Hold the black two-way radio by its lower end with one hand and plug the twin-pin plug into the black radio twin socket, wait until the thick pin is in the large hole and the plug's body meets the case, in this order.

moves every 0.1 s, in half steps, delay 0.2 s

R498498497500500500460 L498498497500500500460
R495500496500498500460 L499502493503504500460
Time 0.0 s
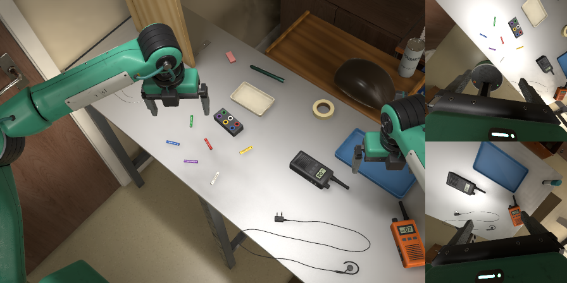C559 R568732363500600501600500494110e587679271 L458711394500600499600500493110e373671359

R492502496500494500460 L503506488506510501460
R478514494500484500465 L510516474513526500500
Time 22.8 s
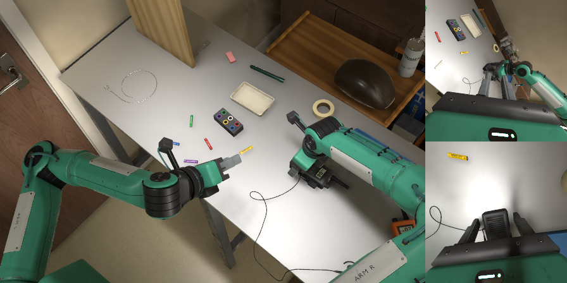C559 R528780394481597517567500575078e578684312 L486725370561553559573434484024e373728374

R504392492 L484468489
R499410496 L487476493
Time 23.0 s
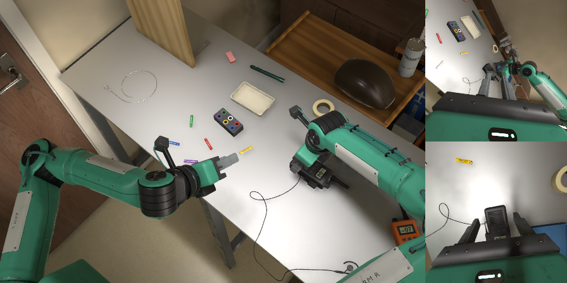C559 R530770393481597517567500575078e579682308 L484722369561554559573434484024e373726374

R497444500 L492486496
R498472501
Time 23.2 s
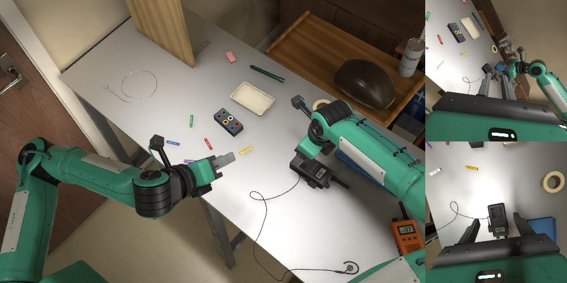C559 R530759392481597518567500575078e580679303 L483719367561553559573434484024e372724374

R499490498
hold
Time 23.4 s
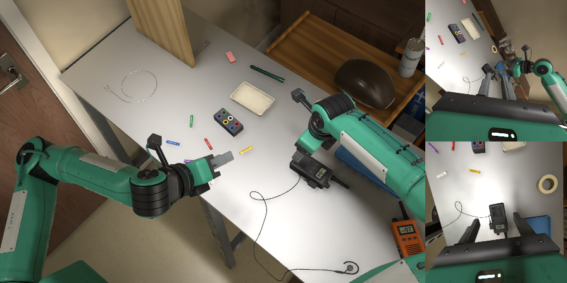C559 R530754392481597517567500575078e579678301 L482718367561554559573434484024e372723374

hold
hold
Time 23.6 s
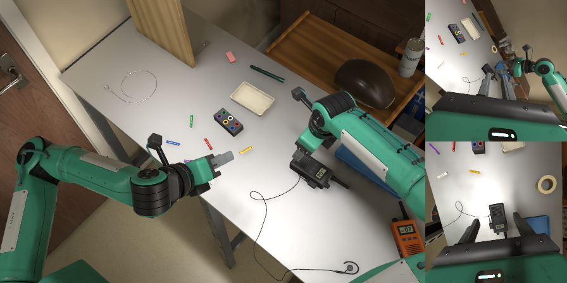C559 R530754392481597517567500575078e579677301 L482718368561554559573434484024e372722374

hold
hold
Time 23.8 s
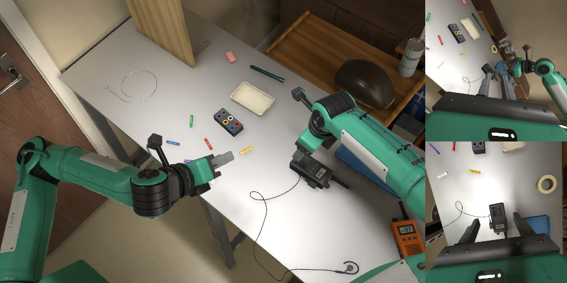C559 R530754392481597517567500575078e579677301 L482718367561554559573434484024e372722374

hold
hold
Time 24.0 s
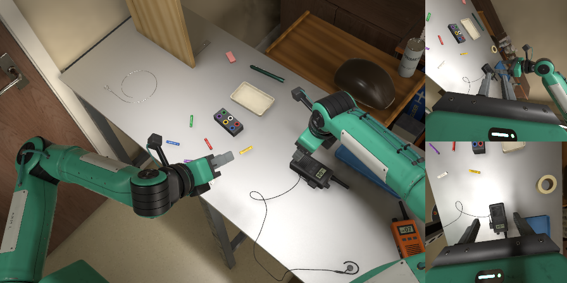C559 R530754392481597517567500575078e579677301 L482718367561554559573434484024e372722374

hold
hold
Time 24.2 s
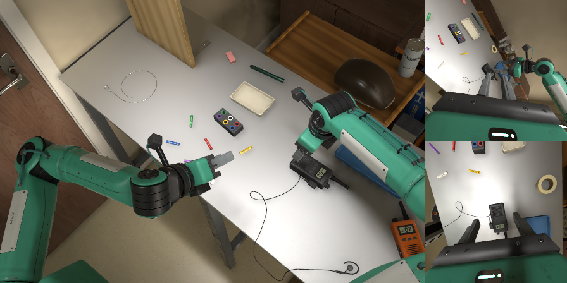C559 R530754392481597517567500575078e579677301 L482718367561554559573434484024e372722374

hold
hold
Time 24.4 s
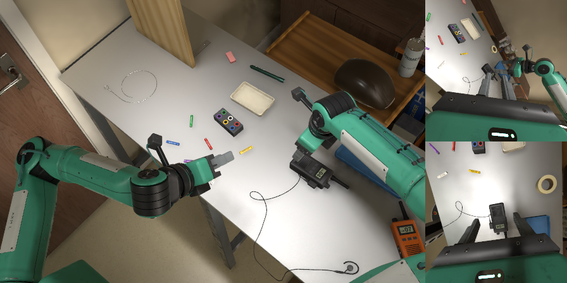C559 R530754392481597517567500575078e579677301 L482718367561554559573434484024e372722374

hold
hold
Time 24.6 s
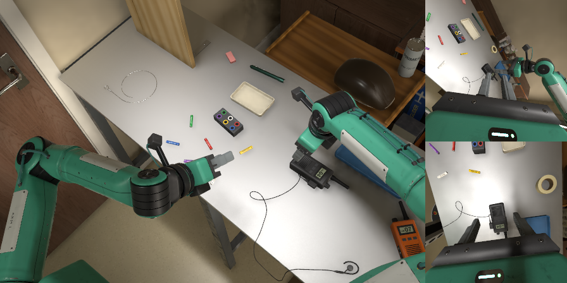C559 R530754392481597517567500575078e579677301 L482718367561554559573434484024e372722374

hold
hold
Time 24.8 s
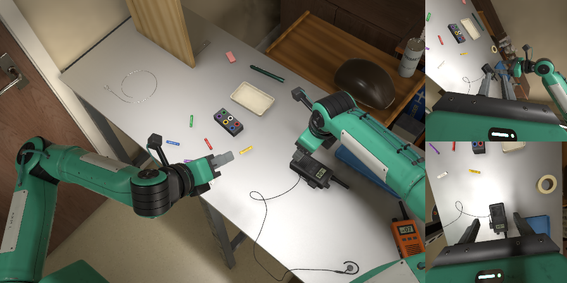C559 R530754392481597517567500575078e579677301 L482718367561554559573434484024e372722374

hold
hold
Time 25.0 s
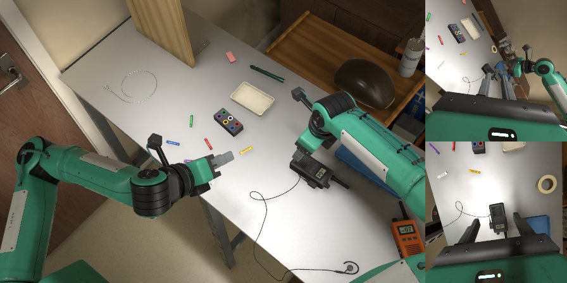C559 R530754392481597517567500575078e579677301 L482718367561554559573434484024e372722374

done
